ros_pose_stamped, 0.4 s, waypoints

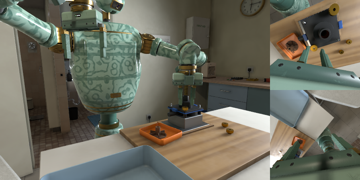R 413 -190 337, 0 0 -100, -64 -77 0, 110. L 443 203 141, 0 0 -100, 51 86 0, 36. Base. Camera 946 -285 309, -88 44 -17, 45 89 -2
right_pose: {position: {x: 0.4133, y: -0.1903, z: 0.3371}, orientation: {x: 0.940, y: -0.341, z: 0.002, w: 0.001}}
right_gripper: {position: 0.1100}
left_pose: {position: {x: 0.4430, y: 0.2035, z: 0.1410}, orientation: {x: 0.267, y: 0.964, z: -0.002, w: 0.001}}
left_gripper: {position: 0.0362}
base: {forward: 0.0000, left: 0.0000, turn_left: 0.000}

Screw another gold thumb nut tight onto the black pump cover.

right_pose: {position: {x: 0.4137, y: -0.1900, z: 0.3372}, orientation: {x: 0.942, y: -0.336, z: 0.002, w: 0.002}}
left_pose: {position: {x: 0.4659, y: 0.2644, z: 0.1599}, orientation: {x: 0.113, y: 0.994, z: -0.001, w: 0.001}}
base: {forward: -0.0001, left: 0.0000, turn_left: 0.000}
